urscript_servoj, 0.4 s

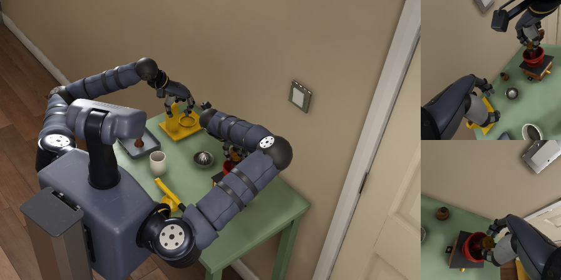R joints 115 15 -117 99 77 -83 116, 559 -61 202, 0 -1 -100, 84 -54 0, 34, tips 15 22 124, 24 71 125, 6 71 125, -10 40 66, -22 39 59. L joints 72 50 -52 108 72 -81 20, 550 186 257, 0 0 -100, -85 53 0, 40, tips 14 -19 124, 23 -74 125, 6 -74 125, -10 -41 66, -21 -40 59. Torso joints 677. Base. Camera -521 -722 1449, 59 42 -68, 62 -78 5
servoj([2.0084, 0.2533, -2.0388, 1.7292, 1.3445, -1.4402, 2.0311]) # right
rq_move(165) # right
set_thumb([0.015, 0.022, 0.124]) # right
set_index([0.024, 0.071, 0.125]) # right
set_middle([0.006, 0.071, 0.125]) # right
set_ring([-0.010, 0.040, 0.066]) # right
set_little([-0.022, 0.039, 0.059]) # right
servoj([1.2513, 0.8699, -0.9092, 1.8934, 1.2650, -1.4148, 0.3491]) # left
rq_move(148) # left
set_thumb([0.014, -0.019, 0.124]) # left
set_index([0.023, -0.074, 0.125]) # left
set_middle([0.006, -0.074, 0.125]) # left
set_ring([-0.010, -0.041, 0.066]) # left
set_little([-0.021, -0.040, 0.059]) # left
set_torso([0.677])
set_base([0.000, 0.000, 0.0000])

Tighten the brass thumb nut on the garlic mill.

servoj([2.0043, 0.5210, -2.0402, 1.8715, 1.2364, -0.9273, 1.2359]) # right
rq_move(164) # right
set_ring([-0.010, 0.040, 0.065]) # right
servoj([1.2514, 0.8709, -0.9086, 1.8925, 1.2660, -1.4147, 0.3475]) # left
set_thumb([0.015, -0.018, 0.124]) # left
set_base([0.000, 0.000, 0.0002])
